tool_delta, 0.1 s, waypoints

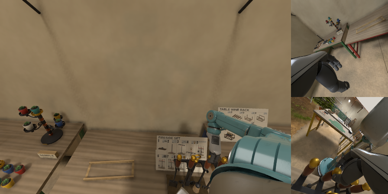R 355 622 367, 1 100 -3, -33 -2 -94, 19, tips 15 29 124, 21 63 125, 3 63 125. L -373 722 -299, 0 100 0, 65 0 -76, 49, tips 15 -15 124, 21 -79 126, 4 -79 125. Base. Head -41 33. Camera 1705, 0 54 84, 100 0 0

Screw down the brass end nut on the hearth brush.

R502499502500500500485t501517495i499489497m500495498 L500500501500500500500t500501500i500500500m500500500 B500500500 E504500
